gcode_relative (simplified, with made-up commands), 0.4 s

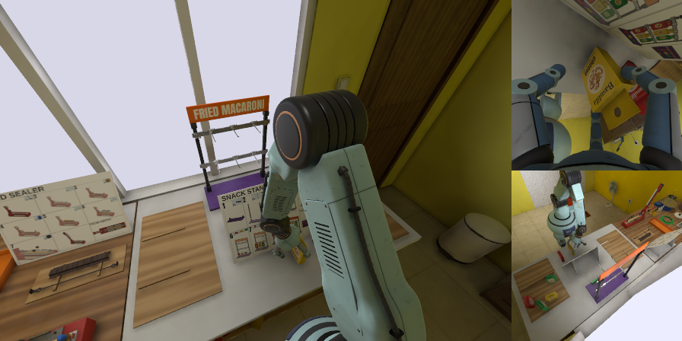R 318 -84 878, -8 -41 -91, 1 -91 41, 88, tips 0 -58 147, 43 22 147, -43 23 147. Base. Camera 48 180 1578, 70 -26 -66, -35 -94 0

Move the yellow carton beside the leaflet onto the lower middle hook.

G91 G1 X36.0 Y-0.3 Z71.4 A0.1 B-6.6 C1.6 S73.5
